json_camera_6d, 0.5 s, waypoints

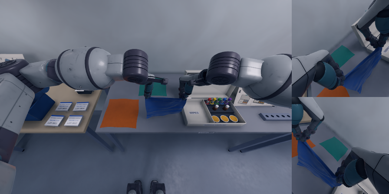R 211 -6 552, 2 72 69, -21 -67 71, 0, tips 20 48 154, 32 61 155, 6 60 154. L 11 -13 545, -2 71 70, -23 68 -69, 0, tips 19 -51 153, 30 -59 154, 7 -62 155. Base. Head 0 50. Camera 672, 0 -64 -77
{"right": {"position": [0.211, -0.006, 0.552], "rotation": [-0.977, 0.165, -0.137, -0.213, -0.674, 0.707], "gripper": 0.000, "thumb": [0.020, 0.048, 0.154], "index": [0.032, 0.061, 0.155], "middle": [0.006, 0.060, 0.154]}, "left": {"position": [0.011, -0.013, 0.545], "rotation": [0.972, 0.179, -0.152, -0.234, 0.681, -0.693], "gripper": 0.000, "thumb": [0.019, -0.051, 0.153], "index": [0.030, -0.059, 0.154], "middle": [0.007, -0.062, 0.155]}, "base": [0.000, 0.000, 0.000], "head": [0.000, 0.873]}

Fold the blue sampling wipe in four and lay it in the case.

{"right": {"position": [0.211, -0.009, 0.549], "rotation": [-0.977, 0.165, -0.137, -0.213, -0.672, 0.709], "gripper": 0.000, "thumb": [0.025, 0.081, 0.140], "index": [0.028, 0.041, 0.146], "middle": [0.007, 0.051, 0.149]}, "left": {"position": [0.011, -0.015, 0.541], "rotation": [0.972, 0.180, -0.151, -0.234, 0.679, -0.696], "gripper": 0.000, "thumb": [0.025, -0.081, 0.141], "index": [0.028, -0.042, 0.145], "middle": [0.007, -0.051, 0.149]}, "base": [0.000, 0.000, 0.000], "head": [-0.002, 0.873]}
